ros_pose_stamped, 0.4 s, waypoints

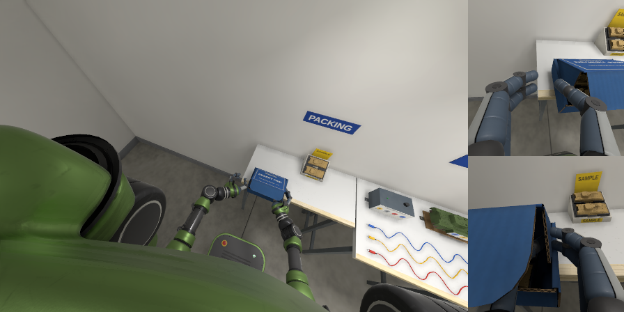R 494 -131 84, 99 2 -16, 2 -100 0, 0, tips 0 -2 142, 12 13 146, -12 14 145. L 465 118 129, 88 -17 -45, -19 -98 1, 26, tips 0 22 146, 12 -20 147, -12 -21 147. Base. Camera 94 25 964, 50 19 -84, 35 -94 0
right_pose: {position: {x: 0.4935, y: -0.1309, z: 0.0844}, orientation: {x: -0.761, y: -0.009, z: -0.648, w: 0.005}}
right_gripper: {position: 0.0000}
right_thumb: {thumb_x: 0.0000, thumb_y: -0.0023, thumb_z: 0.1423}
right_index: {index_x: 0.0115, index_y: 0.0133, index_z: 0.1455}
right_middle: {middle_x: -0.0115, middle_y: 0.0136, middle_z: 0.1455}
left_pose: {position: {x: 0.4649, y: 0.1178, z: 0.1294}, orientation: {x: 0.849, y: -0.078, z: 0.521, w: 0.052}}
left_gripper: {position: 0.0259}
left_thumb: {thumb_x: 0.0000, thumb_y: 0.0223, thumb_z: 0.1456}
left_index: {index_x: 0.0115, index_y: -0.0205, index_z: 0.1469}
left_middle: {middle_x: -0.0115, middle_y: -0.0210, middle_z: 0.1465}
base: {forward: 0.0000, left: 0.0000, turn_left: 0.000}

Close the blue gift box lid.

right_pose: {position: {x: 0.4934, y: -0.1315, z: 0.0803}, orientation: {x: -0.766, y: -0.007, z: -0.643, w: 0.004}}
right_thumb: {thumb_x: 0.0000, thumb_y: 0.0034, thumb_z: 0.1393}
right_index: {index_x: 0.0115, index_y: 0.0068, index_z: 0.1434}
right_middle: {middle_x: -0.0115, middle_y: 0.0079, middle_z: 0.1435}
left_pose: {position: {x: 0.5219, y: 0.0448, z: 0.1637}, orientation: {x: 0.925, y: -0.076, z: 0.371, w: 0.033}}
left_gripper: {position: 0.0253}
left_thumb: {thumb_x: 0.0000, thumb_y: 0.0218, thumb_z: 0.1459}
left_index: {index_x: 0.0115, index_y: -0.0208, index_z: 0.1469}
left_middle: {middle_x: -0.0115, middle_y: -0.0206, middle_z: 0.1466}
base: {forward: 0.0002, left: 0.0004, turn_left: 0.000}
